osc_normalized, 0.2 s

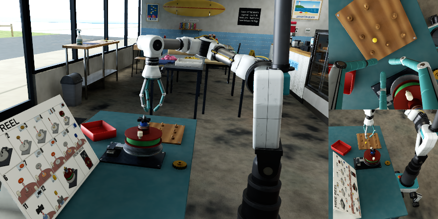R 527 -147 157, 1 0 -100, -62 78 -1, 31, tips 0 -22 199, 19 11 199, -19 11 199. Base. Camera 105 1030 540, 28 -92 -29, -95 -30 5

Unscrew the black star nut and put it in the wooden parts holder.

[-0.055, 0.268, 0.121, 0.000, 0.000, 0.000, 0.63, 0.000, 0.000, 0.000, 0.000, 0.000, 0.000, 0.000, 0.000, 0.000, 0.000, 0.000, 0.000]
